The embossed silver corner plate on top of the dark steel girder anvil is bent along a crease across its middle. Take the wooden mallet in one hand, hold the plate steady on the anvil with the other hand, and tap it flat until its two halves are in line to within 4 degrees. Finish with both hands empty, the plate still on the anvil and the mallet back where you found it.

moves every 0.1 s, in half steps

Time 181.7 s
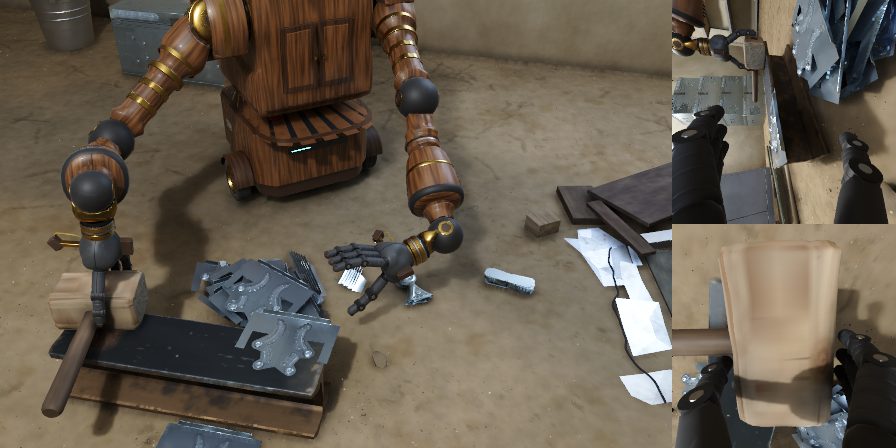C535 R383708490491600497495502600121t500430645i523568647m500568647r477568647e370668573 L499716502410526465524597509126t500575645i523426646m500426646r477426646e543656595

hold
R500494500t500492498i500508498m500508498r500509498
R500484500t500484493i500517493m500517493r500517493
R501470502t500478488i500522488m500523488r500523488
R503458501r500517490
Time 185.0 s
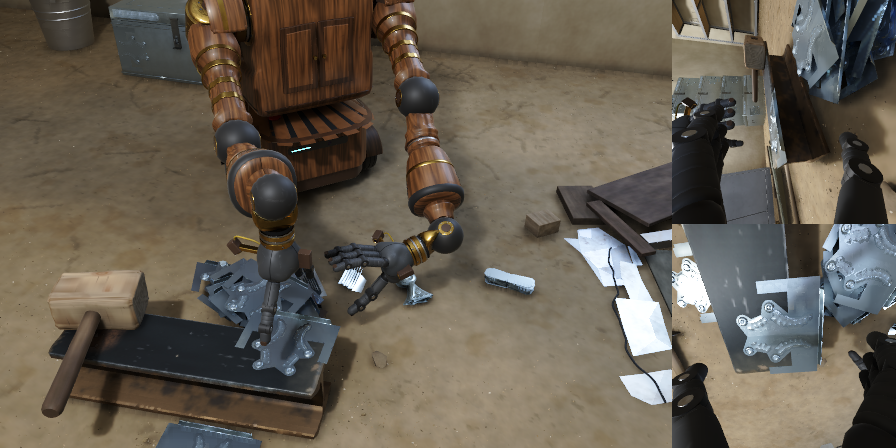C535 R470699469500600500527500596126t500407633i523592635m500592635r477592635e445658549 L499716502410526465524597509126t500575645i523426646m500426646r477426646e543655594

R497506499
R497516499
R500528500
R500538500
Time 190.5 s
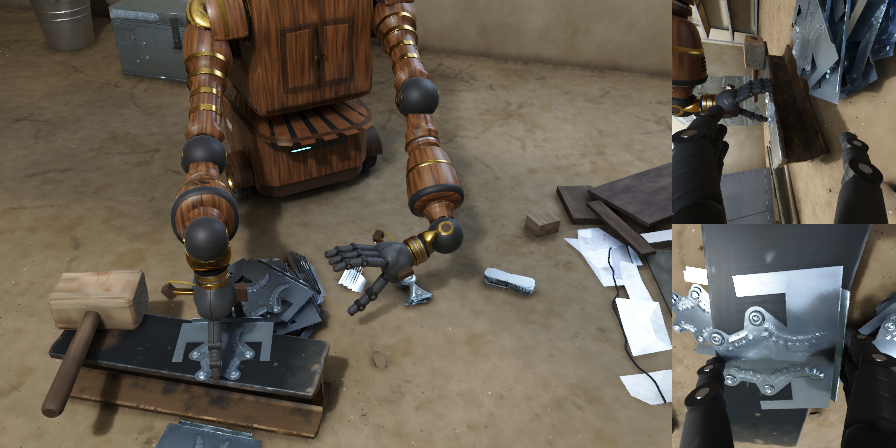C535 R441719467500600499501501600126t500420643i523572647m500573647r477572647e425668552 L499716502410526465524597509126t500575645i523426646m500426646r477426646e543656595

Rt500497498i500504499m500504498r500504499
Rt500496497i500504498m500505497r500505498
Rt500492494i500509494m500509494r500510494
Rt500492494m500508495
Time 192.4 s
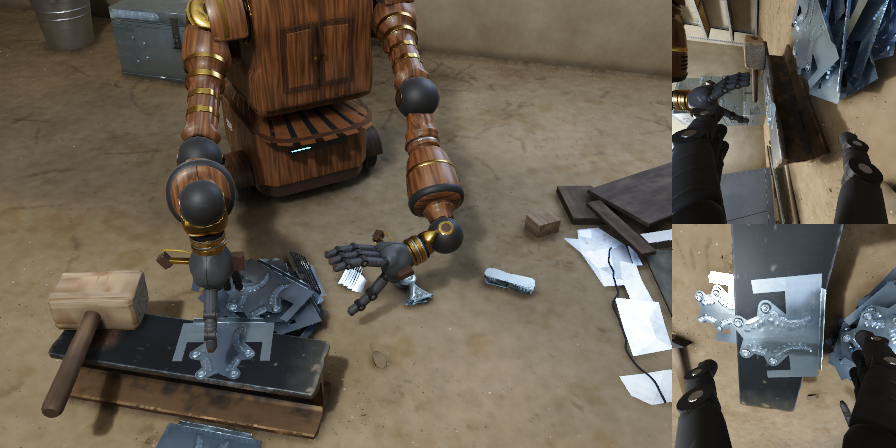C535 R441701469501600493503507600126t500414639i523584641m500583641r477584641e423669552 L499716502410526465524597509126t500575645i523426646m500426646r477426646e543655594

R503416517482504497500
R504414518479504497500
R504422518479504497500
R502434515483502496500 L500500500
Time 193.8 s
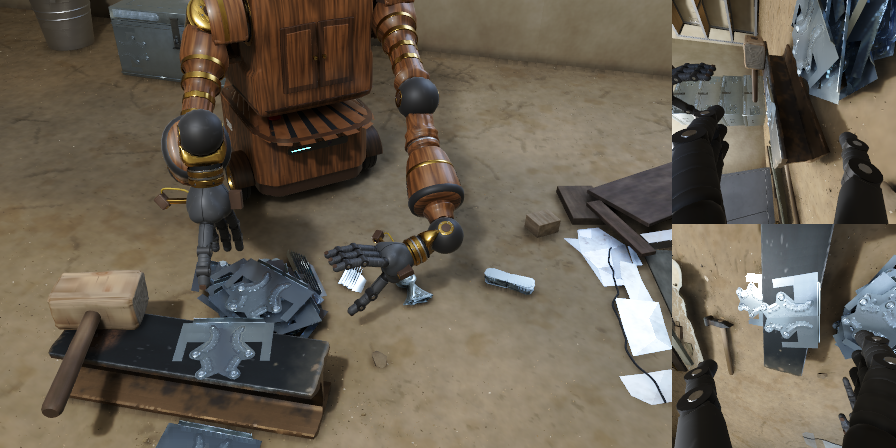C535 R442678474503596472507527596126t500414639i523584641m500583641r477584641e417672555 L499716502410526465524597509126t500575645i523426646m500426646r477426646e543656595

done
